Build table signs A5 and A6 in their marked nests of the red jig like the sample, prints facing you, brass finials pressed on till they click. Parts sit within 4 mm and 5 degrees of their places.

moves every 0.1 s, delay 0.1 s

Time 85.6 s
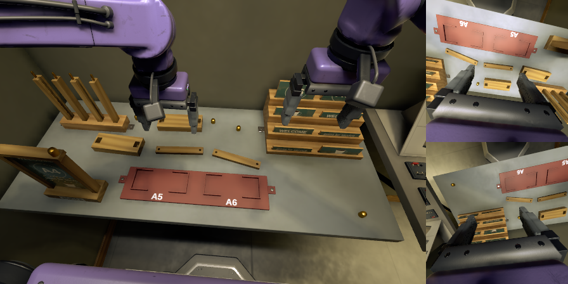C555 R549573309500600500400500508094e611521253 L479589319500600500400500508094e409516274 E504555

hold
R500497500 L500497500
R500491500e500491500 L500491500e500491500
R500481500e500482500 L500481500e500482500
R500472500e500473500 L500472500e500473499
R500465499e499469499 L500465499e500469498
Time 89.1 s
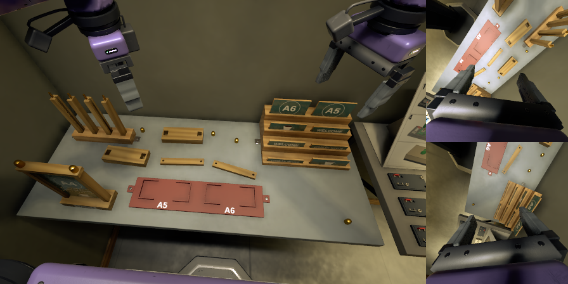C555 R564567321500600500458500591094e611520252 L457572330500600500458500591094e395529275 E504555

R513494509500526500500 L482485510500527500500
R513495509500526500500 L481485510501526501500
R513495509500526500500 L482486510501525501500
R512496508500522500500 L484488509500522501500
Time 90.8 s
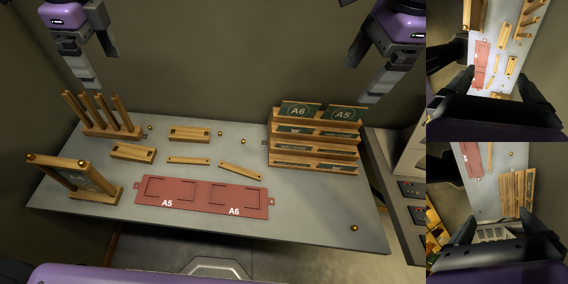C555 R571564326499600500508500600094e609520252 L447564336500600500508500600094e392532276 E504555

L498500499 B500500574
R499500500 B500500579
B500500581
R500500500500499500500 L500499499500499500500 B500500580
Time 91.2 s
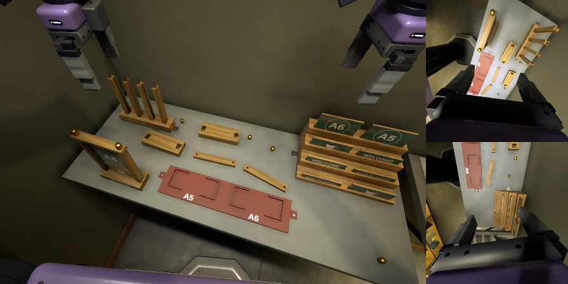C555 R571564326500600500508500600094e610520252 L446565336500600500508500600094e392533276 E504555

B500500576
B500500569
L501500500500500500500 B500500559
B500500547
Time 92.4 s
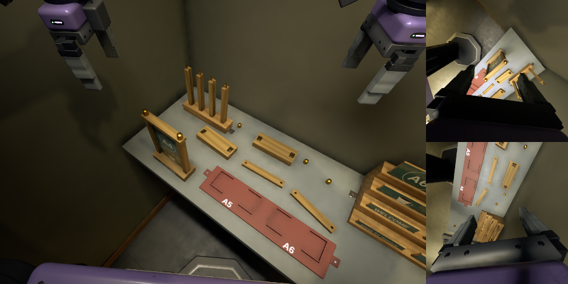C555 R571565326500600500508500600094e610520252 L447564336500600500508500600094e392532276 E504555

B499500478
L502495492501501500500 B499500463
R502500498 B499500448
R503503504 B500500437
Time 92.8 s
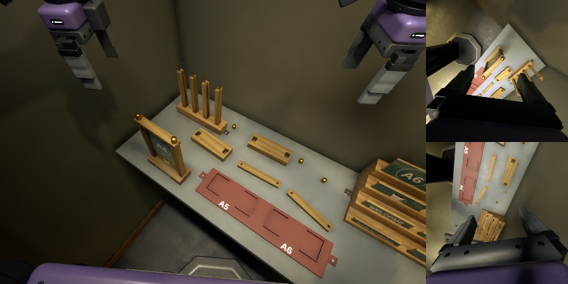C555 R571564326500600500508500600094e610520254 L447564337500600501508499600094e393533278 E504555

R502502503500500500500 L502502504 B500500428
B500500422
R501498496 B500500419
B500500419
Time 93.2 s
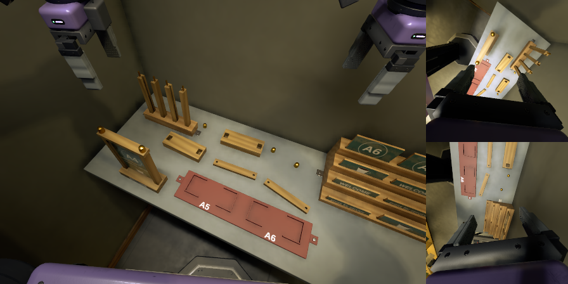C555 R572565326500600500508500600094e610520251 L447565336500600500508500600094e393532276 E504555

B500500423
L500501502 B500500429
B500500438
B500500450
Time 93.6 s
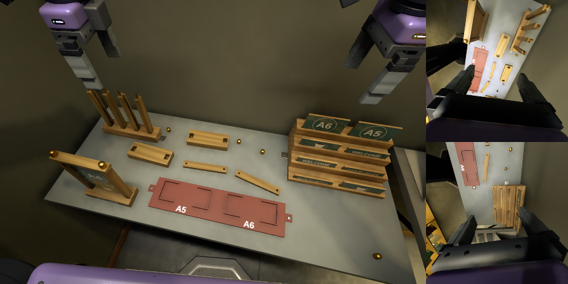C555 R572565326500600500508500600094e610520252 L447564336500600500508500600094e392532276 E504555

R499499499 L499499499 B500500464
L498500499 B500500479
R497500501
L496501500
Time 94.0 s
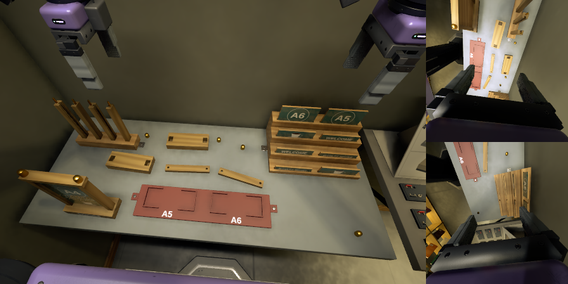C555 R572564326500600500508500600094e610520252 L447564336500600500508500600094e392532277 E504555

hold
R499500500
L501499499
hold
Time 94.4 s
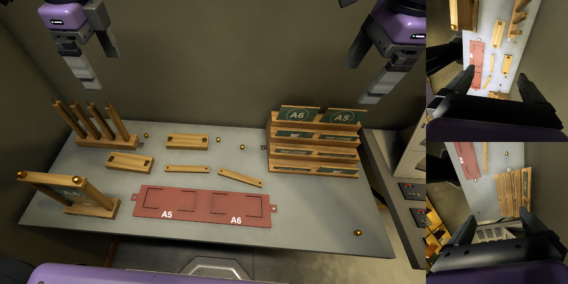C555 R571564326500600500508500600094e610520252 L447565336500600500508500600094e392533276 E504555

hold
hold
E499500
E491499
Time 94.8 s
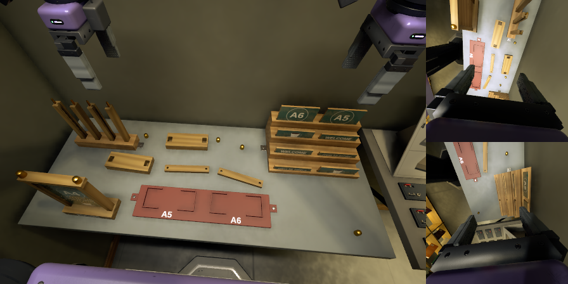C555 R571565326500600500508500600094e610520252 L447564336500600500508500600094e392532276 E504555

E480497
E475497
hold
hold
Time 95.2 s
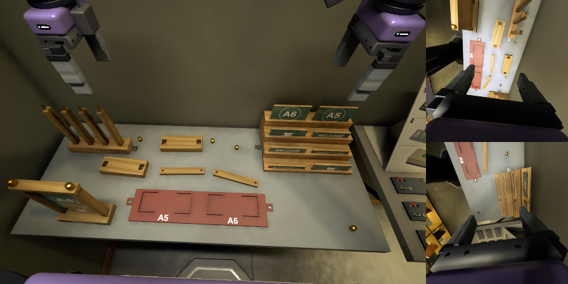C554 R566565330500600500503500600094e608520258 L441565333500600500503500600094e390533270 E501555

hold
hold
hold
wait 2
L497515499
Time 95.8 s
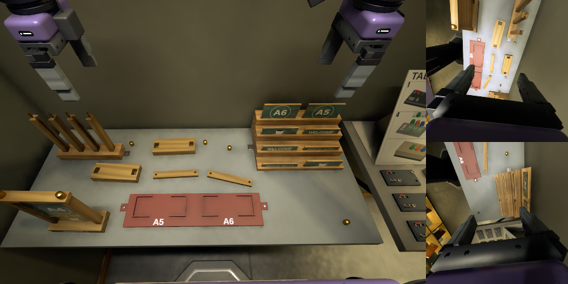C554 R562565332500600500499500600094e607520262 L437565330500600500499500600094e388533266 E499554

L493531498500501500497
L489551497
L486564497500501500497
L484572497500501500500e477539495
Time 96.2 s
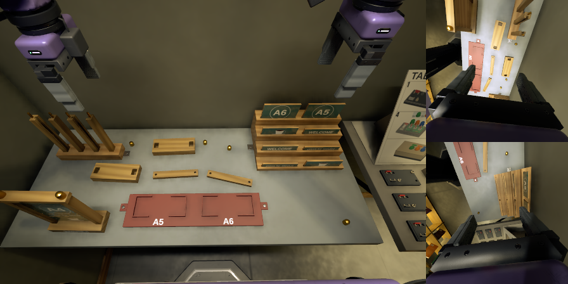C554 R562565332500600500499500600094e607520262 L435574330500600500500500600090e385536265 E499554

L484575496500501500500
L484576496500502500500
L484576495500502500496
L484577495
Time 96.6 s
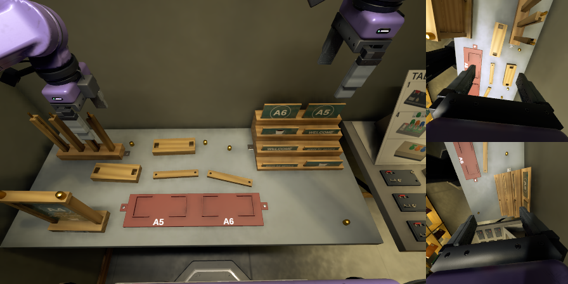C554 R562565332500600500499500600094e607520262 L430597329500600500501500600086e379548264 E499554

L484577495
L483577496501501500500e489531491
L483577496501502500497e492530494
L484576496
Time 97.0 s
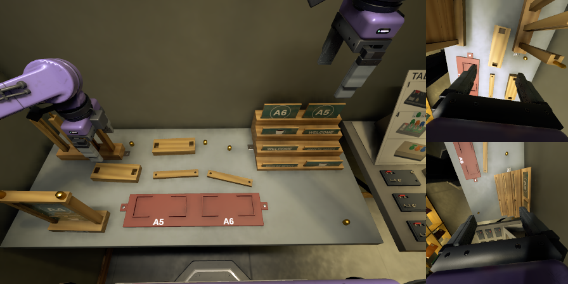C554 R562565332500600500499500600094e607520262 L425620328500600500502500600083e375557261 E499554

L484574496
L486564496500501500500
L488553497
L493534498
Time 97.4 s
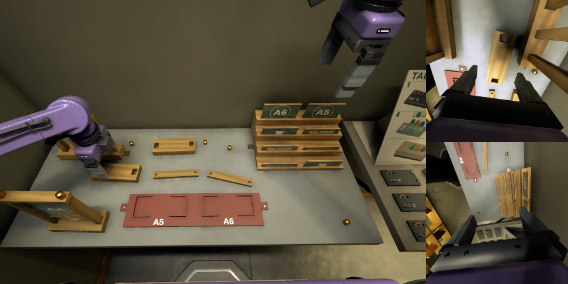C554 R562565332500600500499500600094e607520262 L420642327500600500504500600083e374564261 E499554

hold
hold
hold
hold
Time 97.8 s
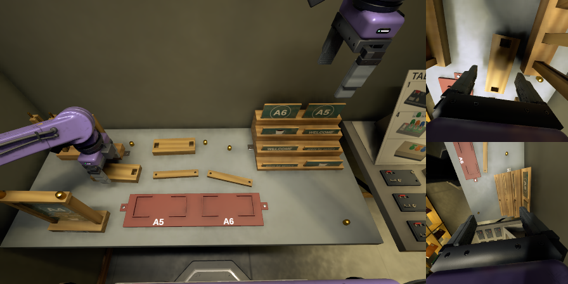C554 R562565332500600500499500600094e607520262 L419649326500600500504500600083e374566261 E499554

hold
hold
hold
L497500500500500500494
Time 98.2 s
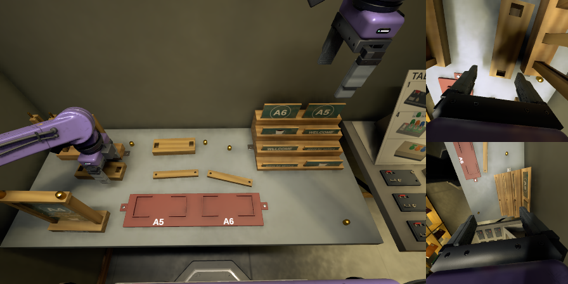C554 R562565332500600500499500600094e607520262 L419649326500600500504500600083e374566261 E499554

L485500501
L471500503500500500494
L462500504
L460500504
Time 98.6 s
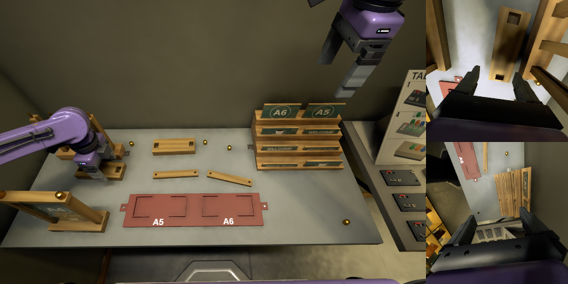C554 R562565332500600500499500600094e607520262 L414649327500600500504500600072e373567260 E499554

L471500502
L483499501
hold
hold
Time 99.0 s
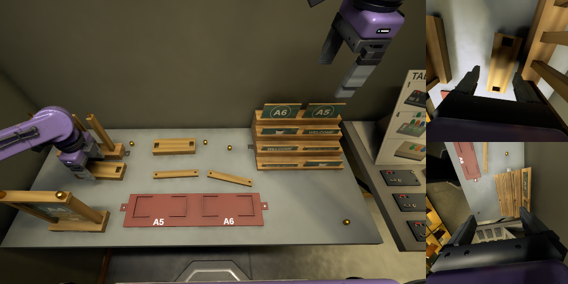C554 R562565332500600500499500600094e607520262 L406649327500600500504500600072e372567256 E499554

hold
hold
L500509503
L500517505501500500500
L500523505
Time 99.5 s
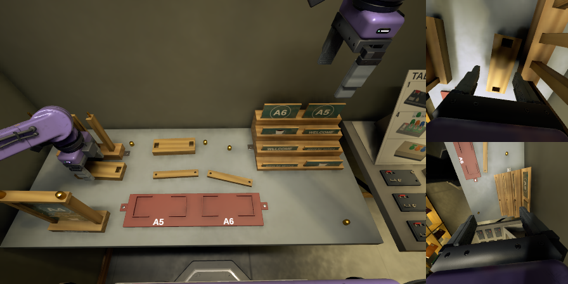C554 R562565332500600500499500600094e607520262 L406649328500600500504500600072e372567256 E499554

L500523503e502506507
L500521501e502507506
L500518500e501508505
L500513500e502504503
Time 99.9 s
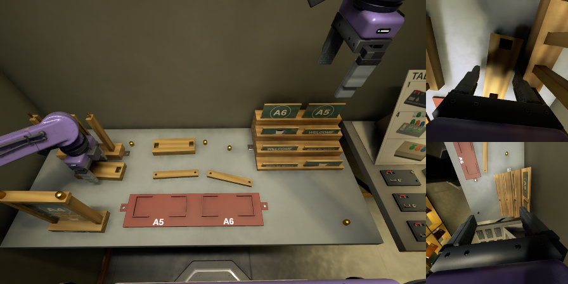C554 R562565332500600500499500600094e607520262 L405656329500600500504500600072e372569258 E499554

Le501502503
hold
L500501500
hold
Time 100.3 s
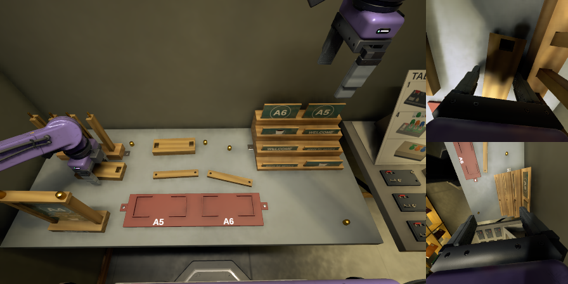C554 R562565332500600500499500600094e607520262 L405659329500600500504500600072e373570259 E499554

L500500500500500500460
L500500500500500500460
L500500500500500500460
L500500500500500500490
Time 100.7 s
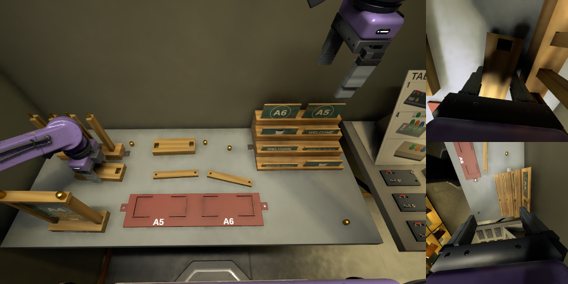C554 R562565332500600500499500600094e607520262 L405659329500600500504500600057e373570259 E499554

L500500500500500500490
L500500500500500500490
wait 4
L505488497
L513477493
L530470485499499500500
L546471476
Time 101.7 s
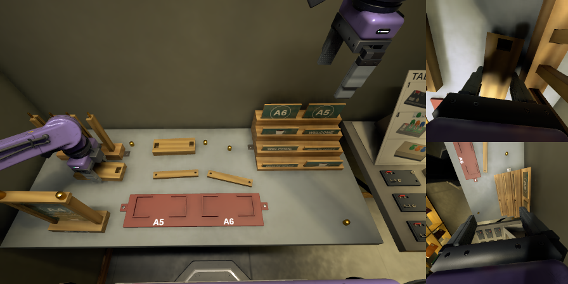C554 R562565332500600500499500600094e607520262 L407656328500600501504499600057e373569258 E499554

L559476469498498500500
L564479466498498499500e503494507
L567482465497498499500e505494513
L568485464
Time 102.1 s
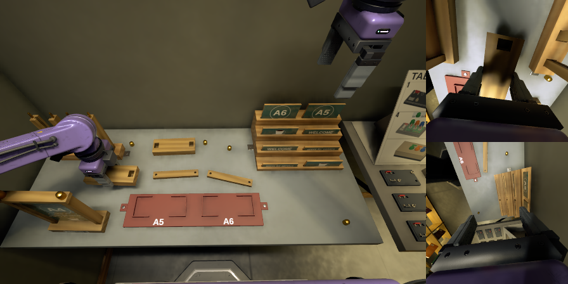C554 R562565332500600500499500600094e607520262 L424648319500600499502501600057e372567258 E499554

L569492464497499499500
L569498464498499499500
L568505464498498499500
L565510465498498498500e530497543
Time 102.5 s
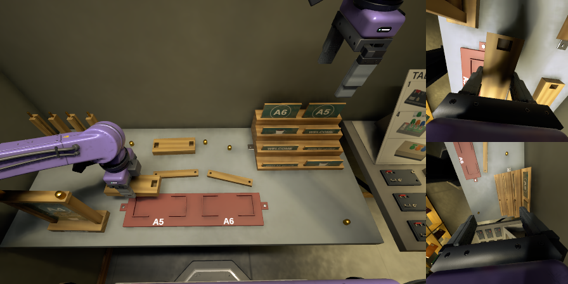C554 R562564332500600500499500600094e607520262 L445645309501600497501503600057e376564266 E499554

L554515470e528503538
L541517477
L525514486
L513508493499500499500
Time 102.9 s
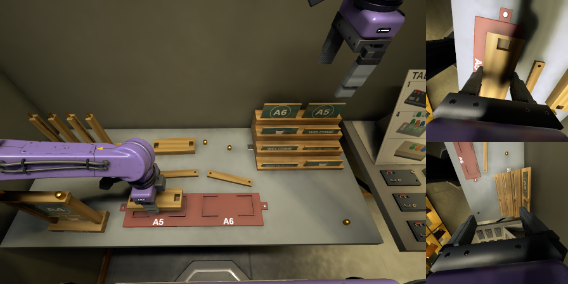C554 R562565332500600500499500600094e607520262 L461650300501600495499505600057e385563278 E499554

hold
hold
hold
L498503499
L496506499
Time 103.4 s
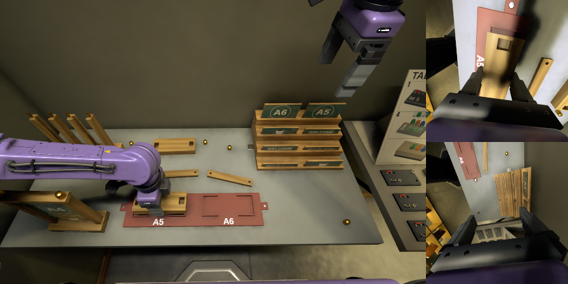C554 R562564332500600500499500600094e607520262 L463651299502600495499505600057e387564281 E499554

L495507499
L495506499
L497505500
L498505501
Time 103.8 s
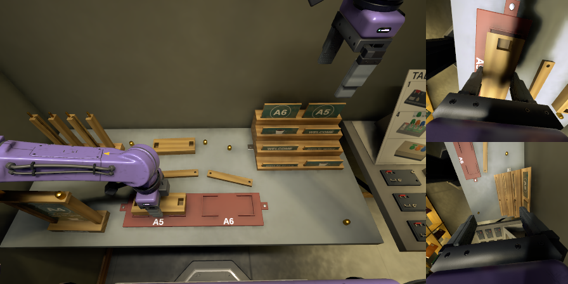C554 R562564332500600500499500600094e607520262 L462653299502600495499505600057e386565280 E499554

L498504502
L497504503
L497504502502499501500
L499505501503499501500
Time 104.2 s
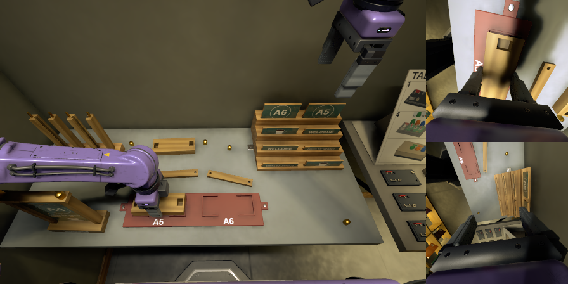C554 R562564332500600500499500600094e607520262 L461654299502600495499505600057e386566280 E499554

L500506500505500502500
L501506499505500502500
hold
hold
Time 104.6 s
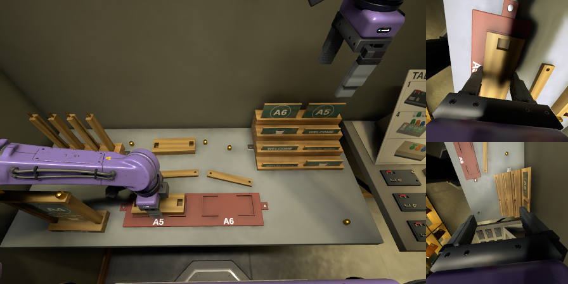C554 R562564332500600500499500600094e607520262 L461656299501600499499501600057e387566281 E499554

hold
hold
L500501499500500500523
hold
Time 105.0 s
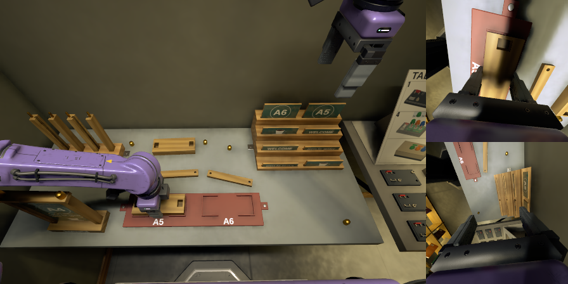C554 R562564332500600500499500600094e607520262 L461657299500600500499500600057e387566281 E499554

hold
L500500500
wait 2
L500487501
L500476505
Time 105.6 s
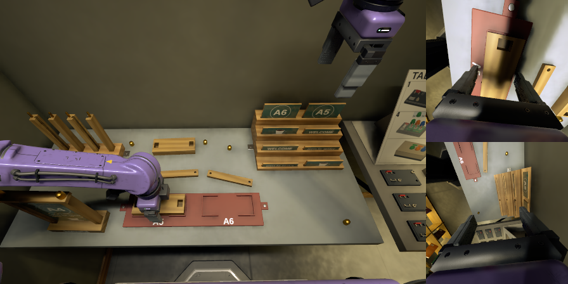C554 R562564332500600500499500600094e607520262 L461657299500600500499500600080e387566281 E499554

L502471520e500487499
L503474537e506490505
L505482553500499500500e513494513
L506488562e520497519
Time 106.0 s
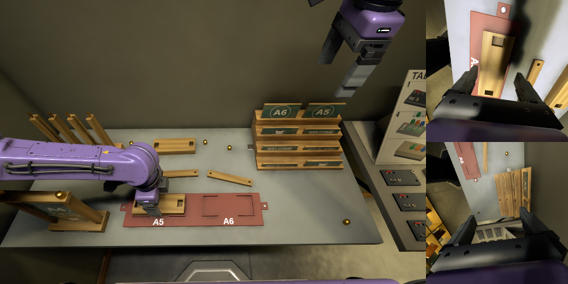C554 R562565332500600500499500600094e607520262 L461650304500600501499499600080e387563281 E499554

L506494566500498500500e524498522
L506498568e526502523
L506500569e529505524
L506502569500499500500e531509524
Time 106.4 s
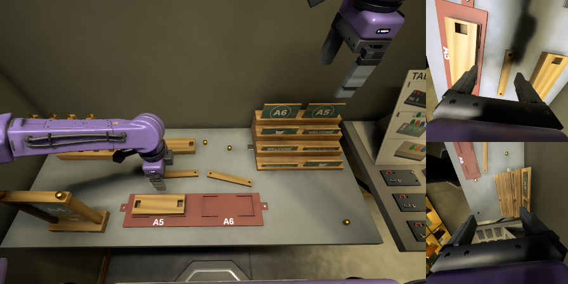C554 R562565332500600500499500600094e607520262 L463648322500600500497500600080e393562286 E499554

L506503568e534510524
L506503565501498500500e534511522
L505503556e530512518
L504502544
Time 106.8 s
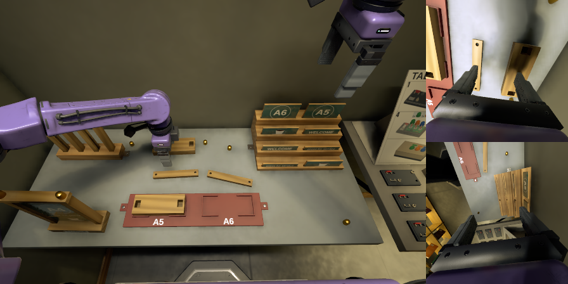C554 R562565332500600500499500600094e607520262 L465648343500600499496501600080e403565294 E499554

L502501528
L501501515
hold
hold
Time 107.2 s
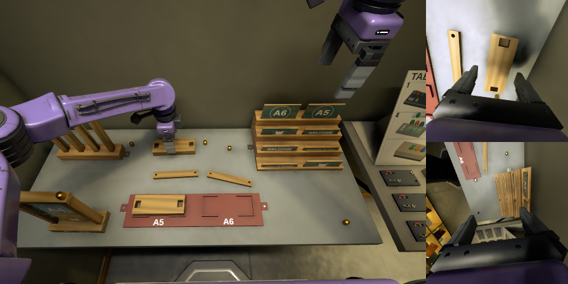C554 R562565332500600500499500600094e607520262 L466649354500600500495500600080e410568297 E499554

hold
hold
L500511500
L501522500
L501530500
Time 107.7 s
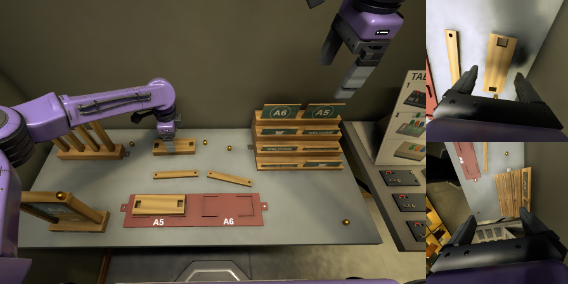C554 R562565332500600500499500600094e607520262 L466649355500600500495500600080e410568298 E499554

L500529500
L500521500
L500513500
L500506500
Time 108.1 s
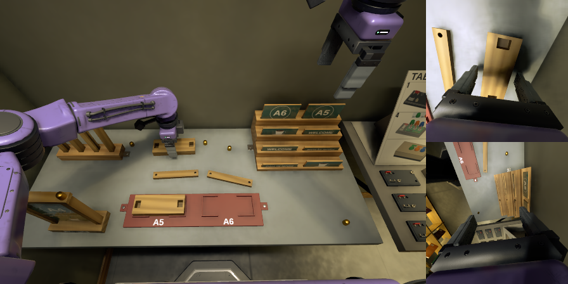C554 R562565332500600500499500600094e607520262 L466658355500600500495500600080e412572298 E499554

hold
hold
L500500500500500500460
L500500500499500500460
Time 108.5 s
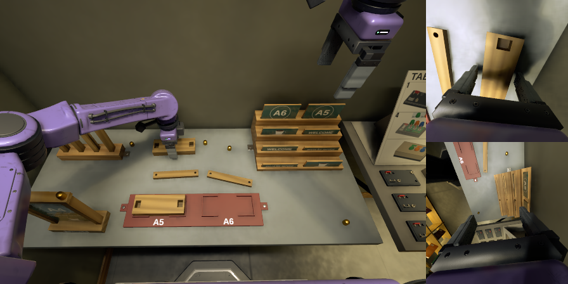C554 R562565332500600500499500600094e607520262 L466660355500600500495500600080e412573299 E499554

L500500500500500500460
L500500499500500500490
L500500499500500500490
L500500499500500500490
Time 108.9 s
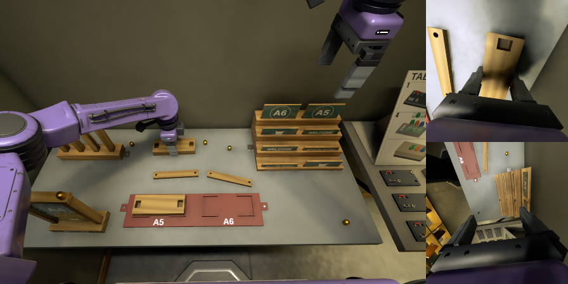C554 R562565332500600500499500600094e607520262 L466660355500600500495500600057e412573299 E499554

L500500500
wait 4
L503488496
L509477490e494489497
L521471477499500499500
